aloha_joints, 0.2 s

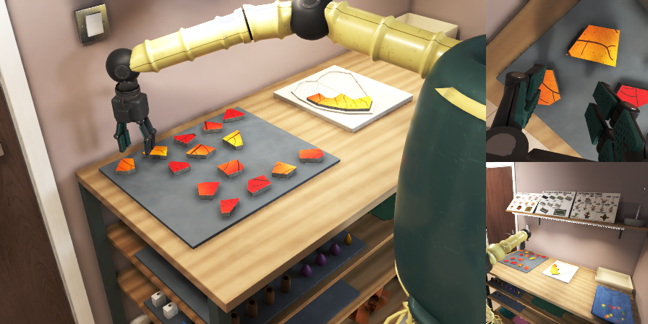R joints 101 -6 62 51 -62 -75 -70, 893 213 80, -1 0 -100, -85 -52 1, 62. Torso joints 596. Base. Camera -217 861 855, 60 -57 -56, -70 -71 -3
[1.756, -0.111, 1.079, 0.895, -1.080, -1.313, -1.230, 0.55, 0.596, 0.000, 0.000, 0.000]

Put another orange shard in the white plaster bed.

[1.716, -0.185, 1.079, 0.780, -1.086, -1.327, -1.384, 0.55, 0.596, 0.000, 0.000, 0.000]
